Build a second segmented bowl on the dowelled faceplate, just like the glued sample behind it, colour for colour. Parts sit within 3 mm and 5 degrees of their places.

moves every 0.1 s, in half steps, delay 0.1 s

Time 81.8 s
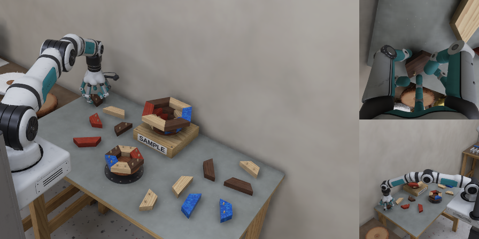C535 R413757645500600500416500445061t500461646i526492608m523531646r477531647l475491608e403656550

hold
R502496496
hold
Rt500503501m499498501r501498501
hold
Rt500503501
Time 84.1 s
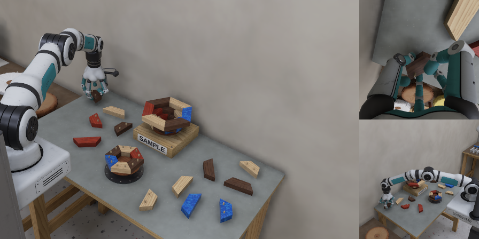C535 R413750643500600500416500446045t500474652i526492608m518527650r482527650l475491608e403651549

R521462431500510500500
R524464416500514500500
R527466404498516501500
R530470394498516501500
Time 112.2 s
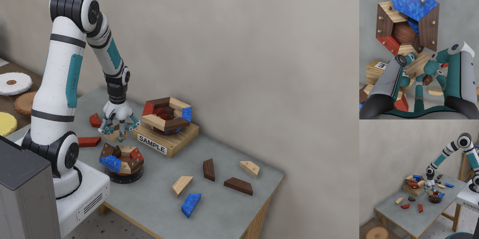C535 R453732546501600500455500590045t500474653i526492608m519527651r481527650l475491608e437590484

R502518493
R502508496
hold
hold
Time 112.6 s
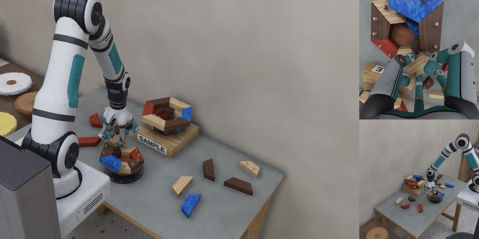C535 R454736545500600500456500590045t500474653i526492608m519527651r481527650l475491608e438592486

hold
hold
R502498496
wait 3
R504498489500502500500
R508500484500504500500
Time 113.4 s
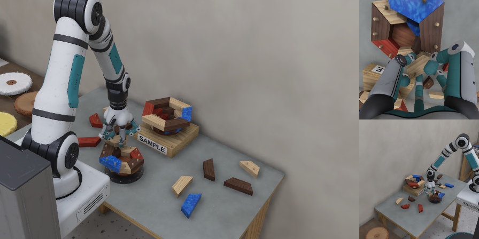C535 R454736545500600500455500590045t500474653i526492608m519527651r481527650l475491608e438592486

R506502488
R502502493
R500506497
R500508497
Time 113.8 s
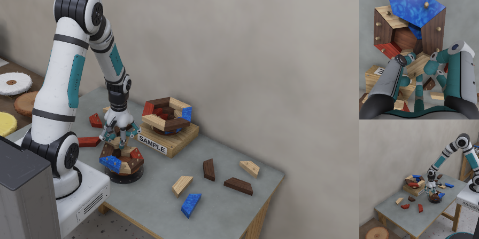C535 R455737543500600500457500590045t500474653i526492608m519527651r481527650l475491608e439591486

hold
hold
hold
R500502497
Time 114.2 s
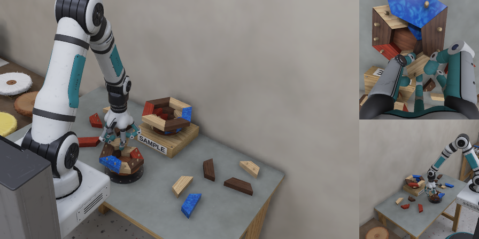C535 R455738543500600500457500590045t500474653i526492608m519527651r481527650l475491608e439592487

R502506499
R502506499
R500502497
R500500497
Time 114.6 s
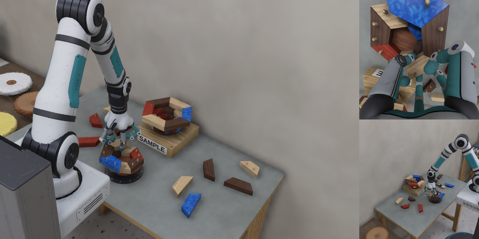C535 R455739543500600500457500590045t500474653i526492608m519527651r481527650l475491608e439593488

hold
hold
hold
Rt500497500m502503500r498503500
hold
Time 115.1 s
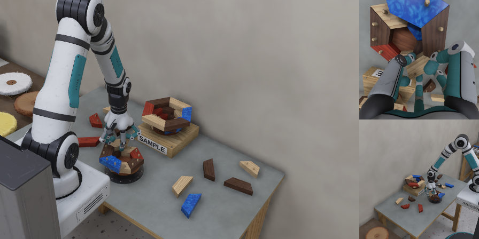C535 R455740543501600500457500590045t500474653i526492608m519527651r481527650l475491608e439593488

Rt500497500
Rt500497500m502502500r498502499
Rt500497499
Rt500497499m502502499r498502499
Rt500497499
